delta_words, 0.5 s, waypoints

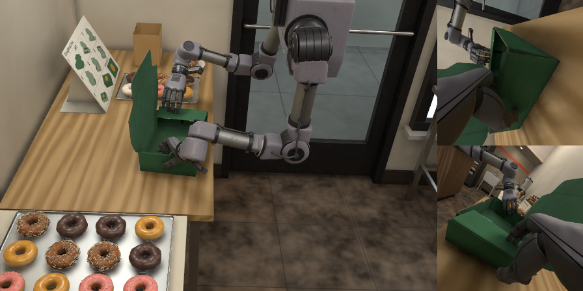R -109 1002 1694, -5 94 -33, -14 -33 -93, 55, tips 15 12 124, 24 81 126, 5 83 126, -14 82 122, -35 82 110. L -130 1037 1378, -65 75 13, -11 7 -99, 16, tips 15 -34 122, 22 -64 124, 5 -65 124, -12 -63 122, -32 -64 109. Base. Camera 1922, 3 57 82, 100 -5 0

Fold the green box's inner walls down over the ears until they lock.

R right 1 down 4 away 1 tipaway 1 close 3t500500500i500500500m500493499r500500500l500500500 L left 3 down 13 near 6 tipnear 1 cw 1 close 9t500496500i500505500m500503500r500502500l500503500 B500500500
